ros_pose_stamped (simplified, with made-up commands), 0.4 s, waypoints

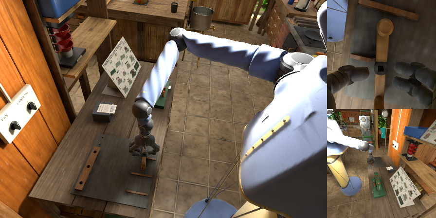R 629 -44 50, 2 2 -100, 95 32 3, 41, tips 0 -33 159, 15 31 160, -15 31 160. Base. Camera 396 560 1116, 16 -67 -73, -95 -31 7
pose: {position: {x: 0.6288, y: -0.0436, z: 0.0502}, orientation: {x: 0.582, y: 0.813, z: 0.014, w: 0.004}}
gripper: {position: 0.0414}
thumb: {thumb_x: 0.0000, thumb_y: -0.0327, thumb_z: 0.1587}
index: {index_x: 0.0152, index_y: 0.0311, index_z: 0.1600}
middle: {middle_x: -0.0152, middle_y: 0.0313, middle_z: 0.1604}
base: {forward: 0.0000, left: 0.0000, turn_left: 0.000}

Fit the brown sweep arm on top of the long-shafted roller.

pose: {position: {x: 0.6285, y: -0.0437, z: 0.0222}, orientation: {x: 0.582, y: 0.813, z: 0.014, w: 0.002}}
gripper: {position: 0.0419}
thumb: {thumb_x: 0.0000, thumb_y: -0.0329, thumb_z: 0.1582}
index: {index_x: 0.0152, index_y: 0.0319, index_z: 0.1603}
middle: {middle_x: -0.0152, middle_y: 0.0317, middle_z: 0.1607}
